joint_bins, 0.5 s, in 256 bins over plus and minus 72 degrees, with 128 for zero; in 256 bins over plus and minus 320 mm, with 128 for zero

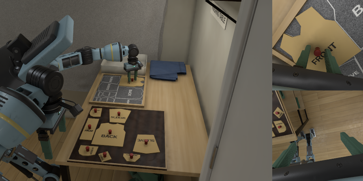R joints 157 62 -83 116 -56 115 -117, 372 -304 296, 0 0 -100, 0 -100 0, 110. L joints 108 65 -66 54 79 -94 -74, 537 637 31, 0 0 -100, -88 -48 0, 36. Torso joints 319. Base. Camera 635 -852 809, -4 86 -50, 100 6 3

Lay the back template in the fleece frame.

128 128 128 128 128 128 128 255 133 134 128 153 132 118 162 83 128 128 128 128
